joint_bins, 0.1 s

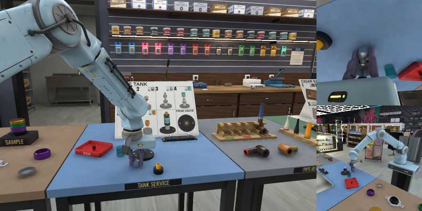R joints 19 58 -17 81 8 52 -56, 591 -293 21, 0 1 -100, 3 100 1, 24. Torso joints 584. Camera -24 -281 348, 97 -16 -20, -16 -99 1

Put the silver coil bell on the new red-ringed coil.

127 128 126 128 130 129 126 64 129
